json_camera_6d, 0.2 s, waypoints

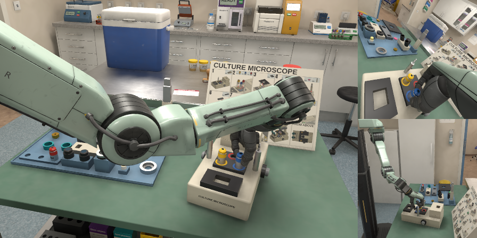R 174 103 787, -2 88 47, -28 -46 84, 12, tips 20 35 149, 21 79 150, 8 53 84, -13 51 74. Camera 561, 3 -89 -45
{"arm": {"position": [0.174, 0.103, 0.787], "rotation": [-0.960, 0.111, -0.256, -0.278, -0.460, 0.843], "gripper": 0.012, "thumb": [0.020, 0.035, 0.149], "index": [0.021, 0.079, 0.150], "middle": [0.008, 0.053, 0.084], "ring": [-0.013, 0.051, 0.074]}}

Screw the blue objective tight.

{"arm": {"position": [0.174, 0.103, 0.787], "rotation": [-0.960, 0.111, -0.256, -0.278, -0.459, 0.844], "gripper": 0.011, "thumb": [0.009, 0.037, 0.149], "index": [0.032, 0.077, 0.150], "middle": [0.008, 0.053, 0.084], "ring": [-0.013, 0.051, 0.073]}}
